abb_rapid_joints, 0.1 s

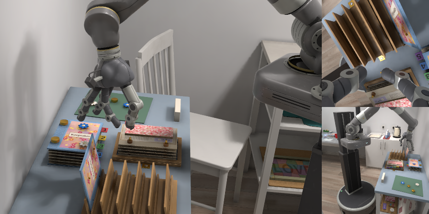R joints -42 44 15 85 -18 73 31, 366 490 196, -27 -2 -96, 96 3 -28, 24, tips 0 -27 175, 30 124 157, 0 20 177, -30 121 160. Torso joints 831. Base. Camera -428 1441 866, 51 -73 -45, -79 -60 7
MoveAbsJ [-42.1,43.7,15.1,85.3,-18.3,73.4,30.8], vmax, fine, tool0;
g_MoveTo 23.7;
Set_thumb [0.0,-26.6,175.2];
Set_index [30.3,123.6,157.4];
Set_middle [0.0,20.3,177.2];
Set_ring [-30.3,120.8,160.5];
Set_torso [830.6];
Set_base [0.0,0.0,0.0];

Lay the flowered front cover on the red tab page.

MoveAbsJ [-45.7,44.9,10.6,81.9,-15.2,75.5,47.0], vmax, fine, tool0;
g_MoveTo 23.3;
Set_thumb [0.0,-25.8,174.8];
Set_index [30.3,122.3,158.7];
Set_middle [0.0,19.1,176.6];
Set_ring [-30.3,123.2,158.1];
Set_base [0.1,0.0,0.0];
